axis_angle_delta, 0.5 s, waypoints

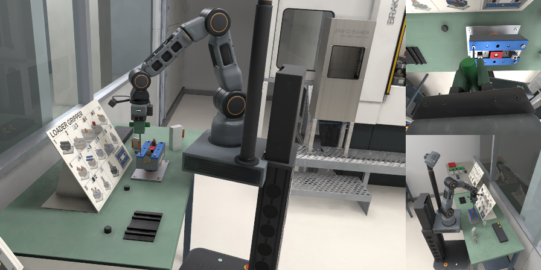R 341 227 1062, 0 -1 -100, 41 -91 1, 17. Base. Camera -262 1348 1516, 28 -89 -34, -94 -32 6

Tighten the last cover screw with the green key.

position: -0.1 -0.5 0.0; rotation: 0.00 -0.01 -1.00 68.3; gripper: 0.0
base: 0.0 0.0 0.0
